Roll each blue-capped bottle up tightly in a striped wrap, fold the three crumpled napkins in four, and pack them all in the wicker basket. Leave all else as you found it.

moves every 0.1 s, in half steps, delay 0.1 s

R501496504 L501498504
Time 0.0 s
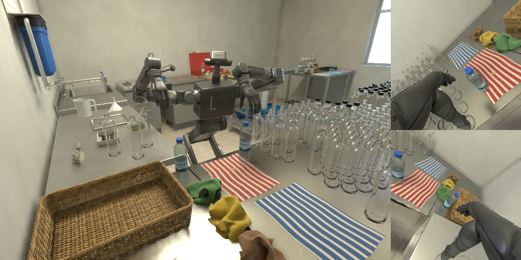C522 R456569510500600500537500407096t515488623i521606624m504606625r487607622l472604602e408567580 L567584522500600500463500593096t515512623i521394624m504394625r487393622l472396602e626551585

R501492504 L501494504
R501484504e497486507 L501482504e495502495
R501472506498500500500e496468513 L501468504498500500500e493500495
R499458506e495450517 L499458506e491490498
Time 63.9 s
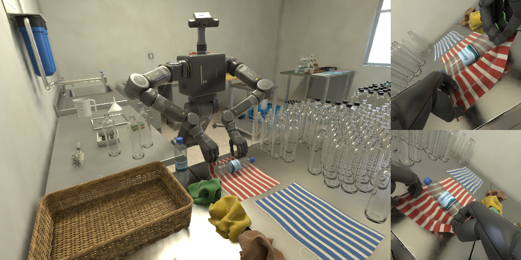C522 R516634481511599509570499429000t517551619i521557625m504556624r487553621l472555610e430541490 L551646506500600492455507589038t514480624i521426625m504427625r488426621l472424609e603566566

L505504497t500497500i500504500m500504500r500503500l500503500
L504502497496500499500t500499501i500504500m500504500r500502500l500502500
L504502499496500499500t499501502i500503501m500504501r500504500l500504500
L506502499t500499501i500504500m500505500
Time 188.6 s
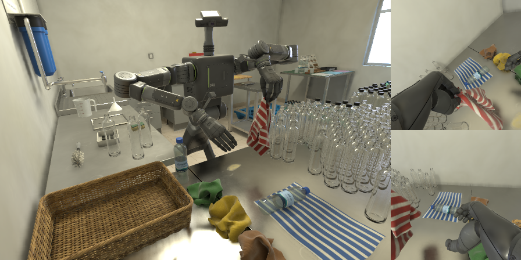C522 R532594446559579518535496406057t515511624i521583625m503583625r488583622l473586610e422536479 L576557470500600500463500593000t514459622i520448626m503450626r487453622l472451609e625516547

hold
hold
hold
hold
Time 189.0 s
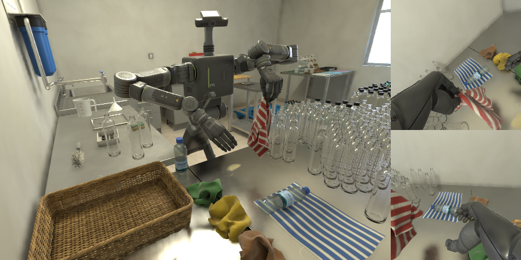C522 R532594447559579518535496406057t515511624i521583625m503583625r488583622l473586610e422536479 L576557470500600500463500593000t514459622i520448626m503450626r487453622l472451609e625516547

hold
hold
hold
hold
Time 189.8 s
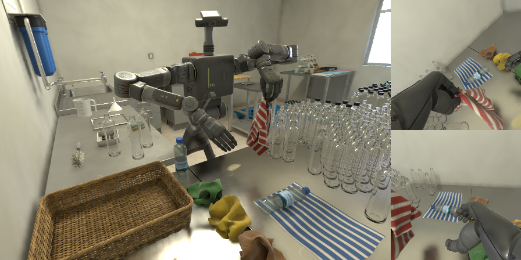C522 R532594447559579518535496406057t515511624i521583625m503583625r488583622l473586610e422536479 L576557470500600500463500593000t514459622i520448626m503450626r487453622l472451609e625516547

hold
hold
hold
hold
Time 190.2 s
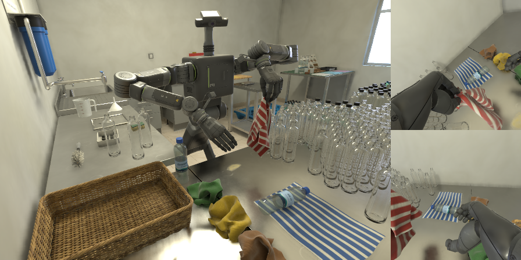C522 R532594447559579518535496406057t515511624i521583625m503583625r488583622l473586610e422536479 L576557470500600500463500593000t514459622i520448626m503450626r487453622l472451609e625516547

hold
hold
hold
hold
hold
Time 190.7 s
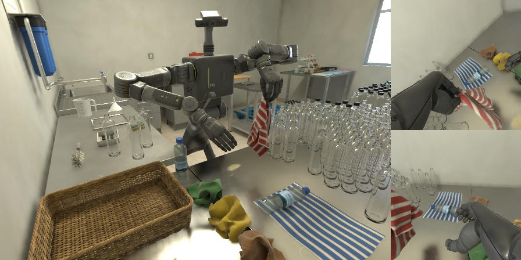C522 R532594447559579518535496406057t515511624i521583625m503583625r488583622l473586610e422536479 L576557470500600500463500593000t514459622i520448626m503450626r487453622l472451609e625516547

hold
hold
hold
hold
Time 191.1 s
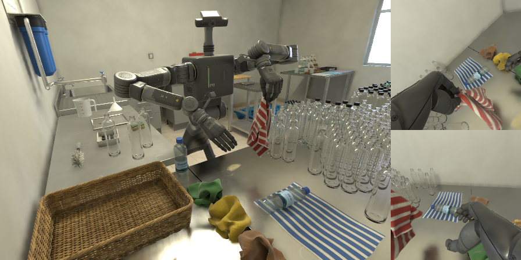C522 R532594447559579518535496406057t515511624i521583625m503583625r488583622l473586610e422536479 L576557470500600500463500593000t514459622i520448626m503450626r487453622l472451609e625516547

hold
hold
R503496504500502498500
R506492511501504496500
R514488520503504493500i500501500
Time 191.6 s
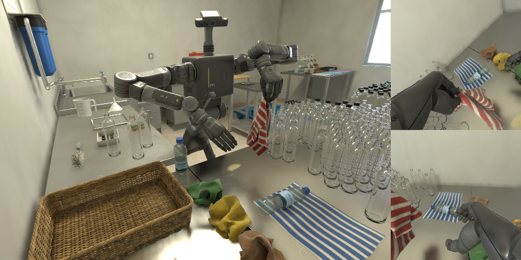C522 R532594447559578518534496406057t515511624i521583625m503583625r488583622l473586610e422536479 L576557470500600500463500593000t514459622i520448626m503450626r487453622l472451609e625516547

R520482529504506491500
R525480534506508489500t500499500m501501500r500501500
R528482535505508487500
R529484533505508487500i500501500m500501500r500501500l500501500
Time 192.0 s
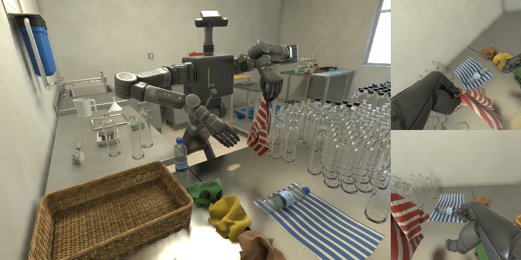C522 R536591452565574517529497404058t515510624i521583625m504583625r487584622l473586610e422537478 L576557470500600500463500593000t514459622i520448626m503450626r487453622l472451609e625516547

R531486534505508487500
R533486534506508489500t500499500m500501500r500501500
R535490532506508489500e529508480
R537492531504506489500t500499500i500501500m500501500r500501500l500501500e530506478
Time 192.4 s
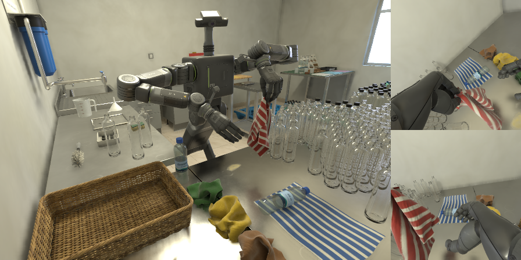C522 R543588458572567516524498403060t515510624i521584625m504584625r487585622l473587609e425539476 L576557470500600500463500593000t514459622i520448626m503450626r487453622l472451609e625516547

R538494529504506491500
R538496529503504493500t500499500m500501500r500501500
R540498527501504496500
R541500522502502498500
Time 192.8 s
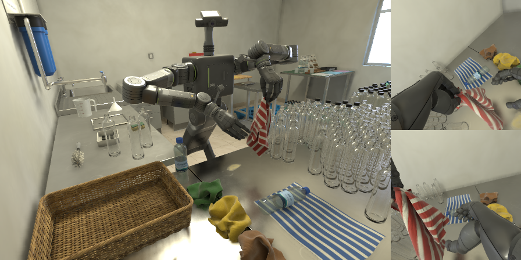C522 R550588463577562515520500402061t515509624i521585625m504585625r487586622l473588609e432541471 L576557470500600500463500593000t514459622i520448626m503450626r487453622l472451609e625516547

R542506518
R540514514
R537522511
R533526510
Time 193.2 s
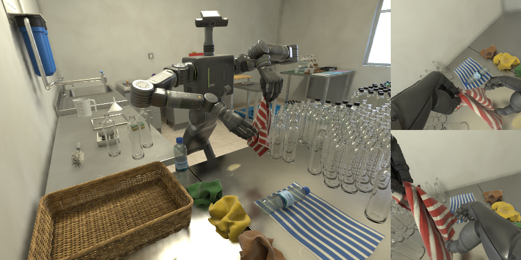C522 R559590466577562515519500402062t515509624i521585625m504585625r487586622l473588609e441544466 L576557470500600500463500593000t514459622i520448626m503450626r487453622l472451609e625516547

R528526507e536516489
R522522506e529514492
R513512504e518510496
Re506504499
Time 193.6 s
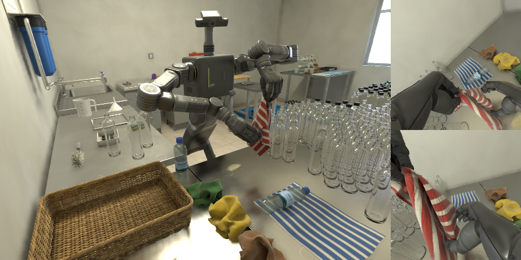C522 R564595467577562515519500402062t515509624i521585625m504585625r487586622l473588609e449548464 L576557470500600500463500593000t514459622i520448626m503450626r487453622l472451609e625516547

hold
hold
hold
hold
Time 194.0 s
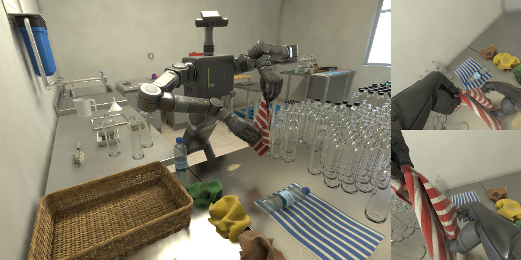C522 R564595467577562515519500402062t515509624i521585625m504585625r487586622l473588609e449548464 L576557470500600500463500593000t514459622i520448626m503450626r487453622l472451609e625516547

hold
hold
hold
hold
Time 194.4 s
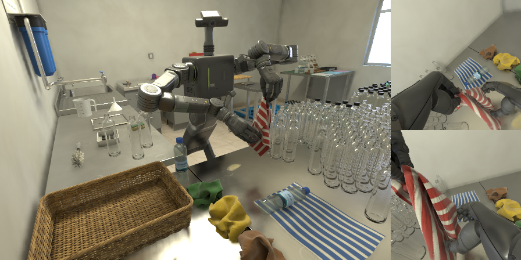C522 R564595467577562515519500402062t515509624i521585625m504585625r487586622l473588609e449548464 L576557470500600500463500593000t514459622i520448626m503450626r487453622l472451609e625516547

hold
hold
hold
hold
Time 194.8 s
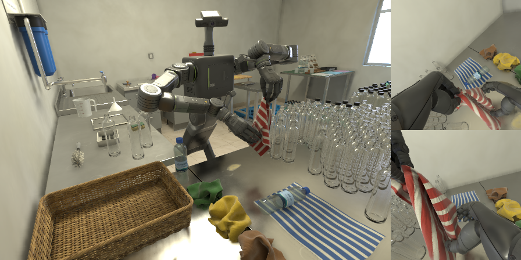C522 R564595467577562515519500402062t515509624i521585625m504585625r487586622l473588609e449548464 L576557470500600500463500593000t514459622i520448626m503450626r487453622l472451609e625516547

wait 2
R496496503t500501500i500499500r500496500l500497500
R495494505t501509500i500495500m500498500r500494500l500494500
R495494505t501519498i500490499m500495499
R499496506t502529495i500485499m500491499r500496500l500496500
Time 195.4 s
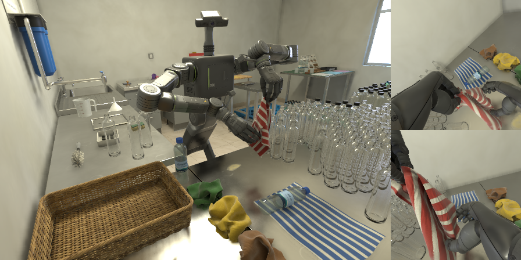C522 R563595467577562515519500402055t515514624i521582625m504584625r487581622l473583610e448548464 L576557470500600500463500593000t514459622i520448626m503450626r487453622l472451609e625516547

R499496506t502526494i500485498m500489499r500494500l500495500
R502498508t501519495i500487498m500489499r500491500l500492500
R500498508t500506499m500491499r500490500l499490500
Rt499497502i500497500m500494500r500491500l499491500
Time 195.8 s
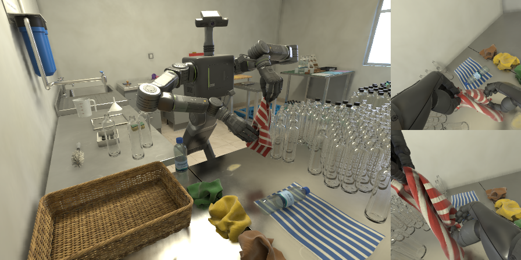C522 R563595468577562515519500402009t517543618i521564623m504571624r487573622l473575610e448548464 L576557470500600500463500593000t514459622i520448626m503450626r487453622l472451609e625516547

R499498506t499493503i500500501r500493500l500493500
R499498506t499493503i500501501l500495500
R500498508t499493502i500502501r500499500l500499500
Rt499490503i500503502m500500501r500501500l500501500
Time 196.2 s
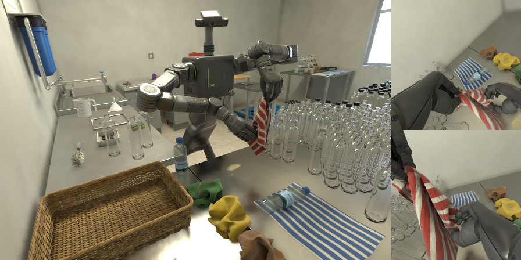C522 R563595468577562515519500402014t516537622i521563624m504567624r487565622l472566610e448548464 L576557470500600500463500593000t514459622i520448626m503450626r487453622l472451609e625516547

R501498506t500496502i500503501m500501501r500498500l500499500
R499498506t501506499i500498499m500499500
R500498508t502518495i500491498m500496499r500497500l500497500
Rt503524491i499487497m500493498
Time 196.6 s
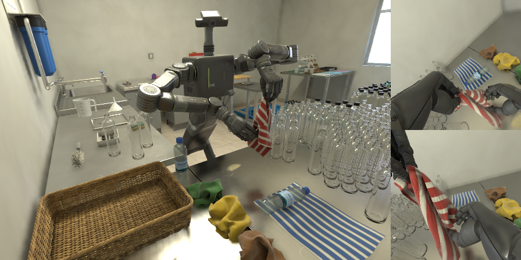C522 R563595469577562515519500402015t516535623i521564624m504567625r487563622l472566610e448549464 L576557470500600500463500593000t514459622i520448626m503450626r487453622l472451609e625516547

R499498506t502519492i499490497m500494498l500498500
R499498506i499491497m500495499r500497500l500497500
R499498506t501512495m500496499
R502496508i500490496m500496499l500498500
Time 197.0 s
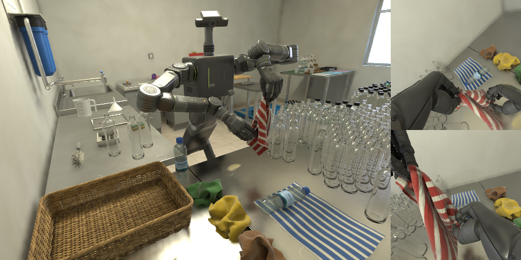C522 R562595470577562515519500402000t516547619i520559624m504561623r487561622l472563610e448549464 L576557470500600500463500593000t514459622i520448626m503450626r487453622l472451609e625516547

R502496508t502513494i500489496m500496499r500498500l500498500
R499498506i500488496r500498500
R499498504m500496499l500498500
Rt502513494i500487496r500499500
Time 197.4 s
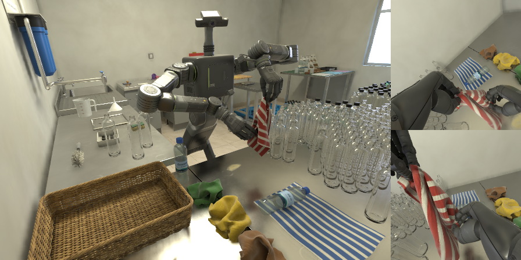C522 R562595471577562515519500402000t516547620i521560624m504560624r487558622l473560610e449549464 L576557470500600500463500593000t514459622i520448626m503450626r487453622l472451609e625516547

Rt502514494m500496499r500499500
Rr500499500l500499500
Rt501515493i499486495m501495498r500499500
Rr500498500l500498500
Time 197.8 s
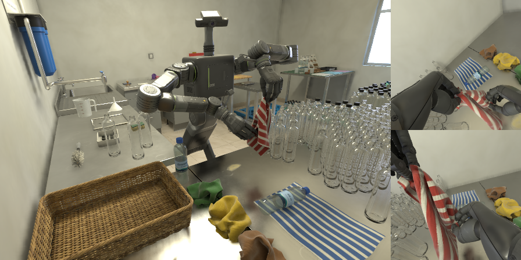C522 R562595471577562515519500402000t517547620i522560625m504559624r487557622l473559610e448549464 L576557470500600500463500593000t514459622i520448626m503450626r487453622l472451609e625516547

Rt501515493
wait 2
Ri498485495m500495499
Rt501515492
Rt501516492i499484494m500495498
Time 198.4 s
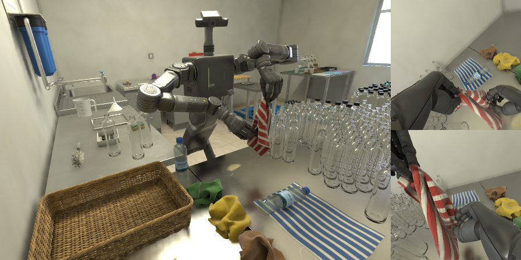C522 R562595471577562515519500402000t517548620i521560625m505558624r487555622l473557610e448549464 L576557470500600500463500593000t514459622i520448626m503450626r487453622l472451609e625516547

Rm500495498r500499500l500499500
hold
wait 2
R498498502
R489496498498500502500 L501500506
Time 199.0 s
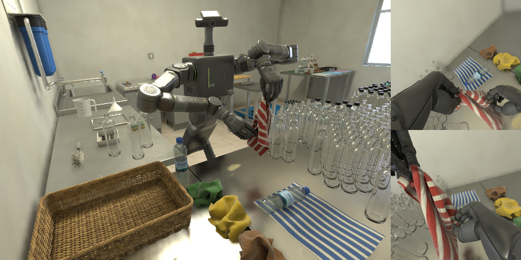C522 R562595471577562515519500402000t516548621i522560625m504557624r487554622l473556610e448549464 L576557470500600500463500593000t514459622i520448626m503450626r487453622l472451609e625516547

R480494492497498505500 L502500508
R469490486498496509500 L502502510
R462488483496494511500e462464512 L502502510e503494504
R462482481496492513500 L500504510
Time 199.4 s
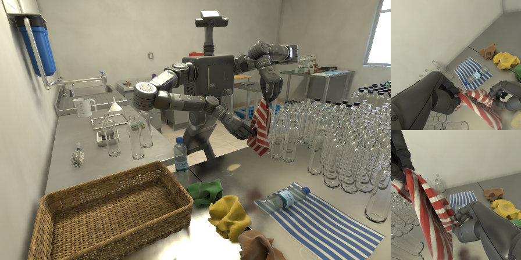C522 R558594468574565516521500402000t516548621i522560625m504557624r487554622l473556610e444547465 L576557470500600500463500593000t514459622i520448626m503450626r487453622l472451609e625517547

R462480483497492515500 L500504510
R464478485497492515500 L500508512
R464474485497492517500 L502508512
R467470486497492517500 L502508510
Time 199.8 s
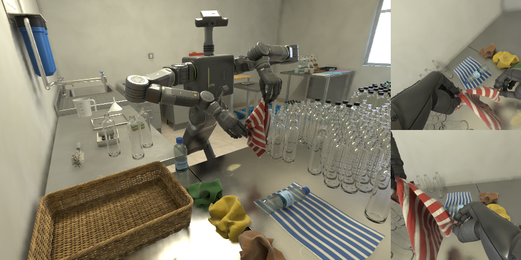C522 R550590465567572518526500404000t516548621i522560625m504557624r487554622l473556610e436539469 L576559472500600500463500593000t514459622i520448626m503450626r487453622l472451609e626516548

R469466488497492517500 L500506510500500502500
R473462489497492517500 L500506508501498504500
R476460491497492517500 L500506508503498504500
R480458492497492517500 L502508508503498504500
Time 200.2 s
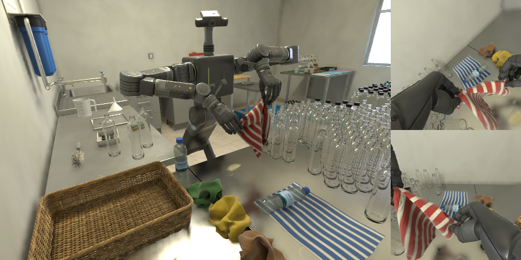C522 R543584462557580520532502405000t516548621i522560625m504557624r487554622l473556610e431533472 L576561473498600500462499593000t514459622i520448626m503450626r487453622l472451609e627518549

R480454494497492517500 L502506508503498505500
R485452495499492515500 L501506506503498505500
R487452496499492515500 L501506506503498505500
R489452496499492515500 L501506506503498505500
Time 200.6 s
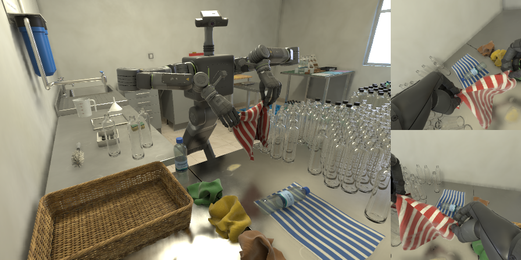C522 R539576460547586522536504407000t516548621i522560625m504557624r487554622l473556610e428529474 L576563474495600503461496592000t514459622i520448626m503450626r487453622l472451609e628519549

R491452498499494515500e504474499 L501506506504498507500
R494456501500494512500 L501504506
R496464503500494510500 L501504504501500504500
R498476502
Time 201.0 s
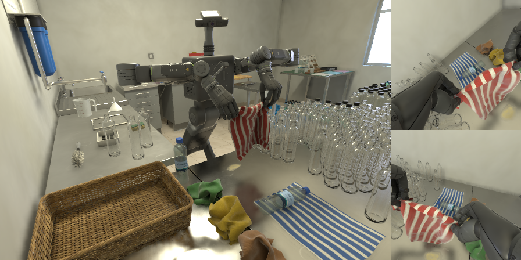C522 R537567459538590524540507409000t516548620i522560625m504557624r487554622l473556610e429525474 L576564475491600505460492591000t514459622i520448626m503450626r487453622l472451609e628521550

L499500504500500502500
hold
hold
hold
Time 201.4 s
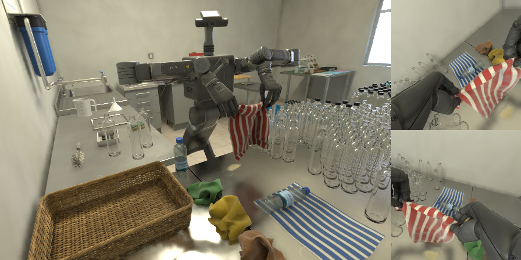C522 R536565459536590524541508409000t516548620i522560625m504557624r487554622l473556610e430524473 L575564475490599505460491591000t514459622i520448626m503450626r487453622l472451609e629521550

hold
hold
R500498502
hold
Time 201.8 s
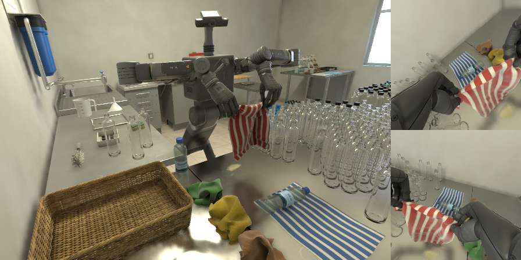C522 R536566459536590524541508409000t516548620i522560625m504557624r487554622l473556610e430524473 L575564475490599505460491591000t514459622i520448626m503450626r487453622l472451609e629521550

hold
hold
hold
hold
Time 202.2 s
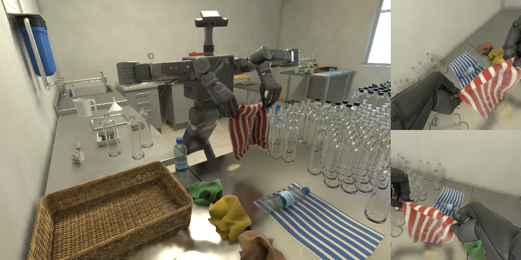C522 R536566459536590524541508409000t516548620i522560625m504557624r487554622l473556610e430524473 L575564475490599505460491591000t514459622i520448626m503450626r487453622l472451609e629521550

R495498513503498504500 L496498513505500503500
R489498525507496507500 L493498526509500506500
R485498536514494509500 L487498537516500507500
R482498542516492511500 L486498544518500509500
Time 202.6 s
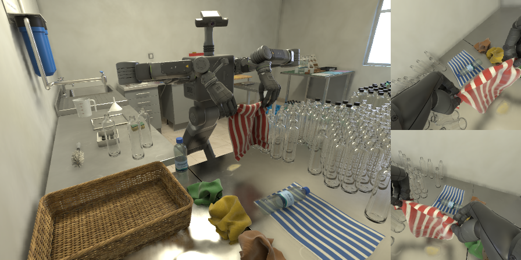C522 R535566462533590528542512410000t516548620i522560625m504557624r487554622l473556610e429524474 L574564478488599509461487591000t514459622i520448626m503450626r487453622l472451609e629521550

R480498545516492511500 L484498544520502508500
R480498543516492511500 L484500544520502508500
R480498543517492513500 L484502544520502508500e500496502
R480498543517492513500 L485502546520500510500
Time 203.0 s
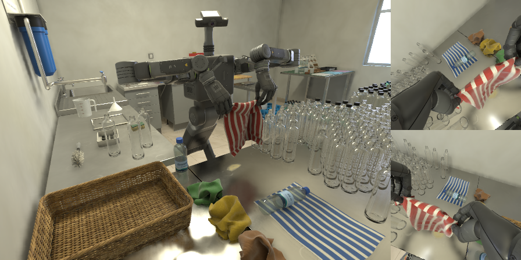C522 R531566470525588540545526415000t516548620i522560625m504557624r487554622l473556610e428523474 L571565487482596523463472588000t514459623i520448626m503450626r487453622l472451609e629522550

R480498543517492513500t502516492 L487502546520500510500
R480500543519492513500e498492502 L485502546520500510500
R480502543517492513500 L484504544520502508500
R480502543517492513500 L484504544520502508500
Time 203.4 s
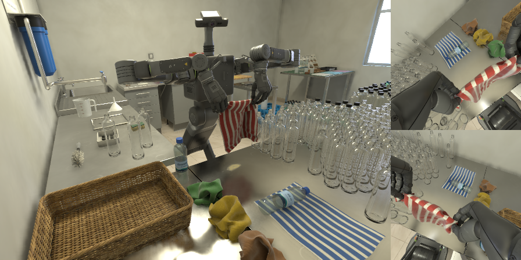C522 R526566479515584552547540421000t516548620i522560625m504557624r487554622l473556610e428523475 L567565496476590536465458584000t514459622i520448626m503450626r487453622l472451609e630522551

R480502543517490513500 L484508544520502508500
R482504540515492513500 L486512544518500509500
R487512527508494509500 L492522530511500506500
R494520511 L498532513
